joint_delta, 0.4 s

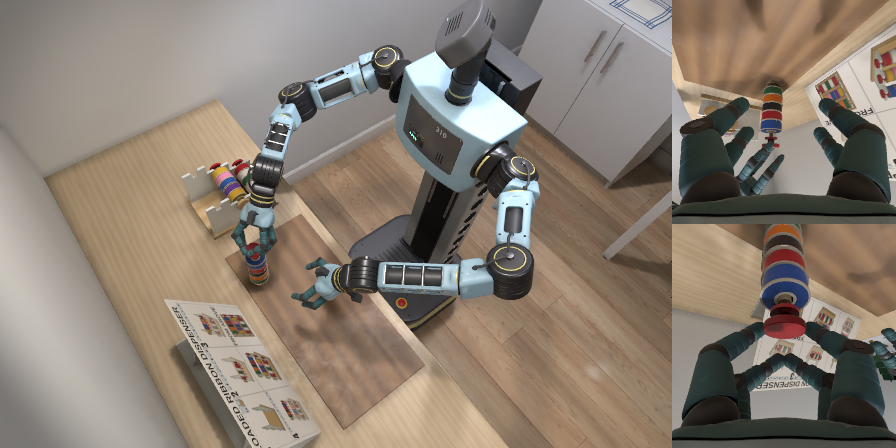R joints 67 27 -62 82 57 -65 -73, 653 -60 205, 53 35 -77, -53 85 2, 37, tips 19 -25 131, 19 28 131, -19 6 125, -19 -6 125. L joints 104 44 -117 94 -68 34 70, 579 98 181, 33 -54 -78, 85 53 0, 72, tips 19 44 131, 19 -44 131, -19 -44 131, -19 44 131. Torso joints 693. Base. Camera 860 524 1333, -33 -40 -86, -81 59 4

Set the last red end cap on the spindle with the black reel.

R491500496499493510501485t500518495i500471490m500495497r500506497 L500500500500500500500499t500500500i500500500m500500501r500500501 B500500500
